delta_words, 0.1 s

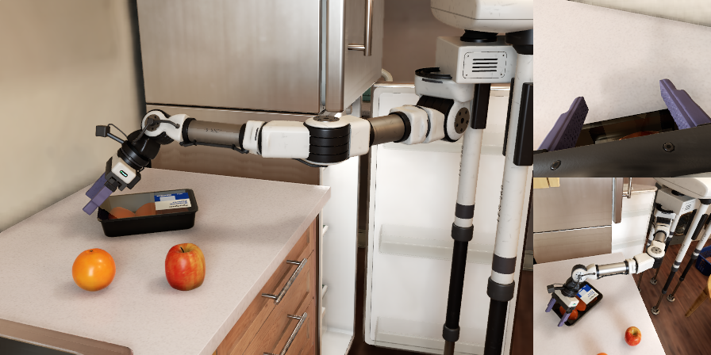R -396 474 1237, -71 69 -15, -21 0 98, 85. Camera 1451, -1 33 94, 100 2 0

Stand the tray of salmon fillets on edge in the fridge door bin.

R left 17 down 21 near 4 tipright 1
